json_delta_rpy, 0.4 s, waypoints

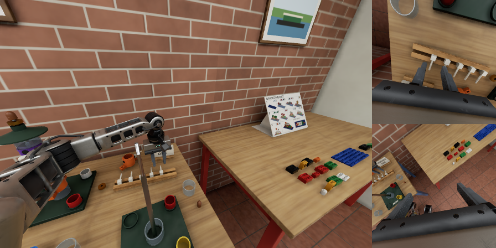R 339 -267 434, 54 20 -82, 34 -94 0, 110. L 484 326 91, 0 0 -100, -70 71 0, 36. Base. Camera 125 36 498, 83 36 -43, 40 -92 0

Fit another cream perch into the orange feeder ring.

{"right": {"position": {"x": -0.1, "y": 0.0, "z": 0.1}}, "left": {"position": {"x": -1.5, "y": -7.7, "z": -6.2}, "rotation": {"roll": -0.2, "pitch": 0.5, "yaw": -4.5}}}
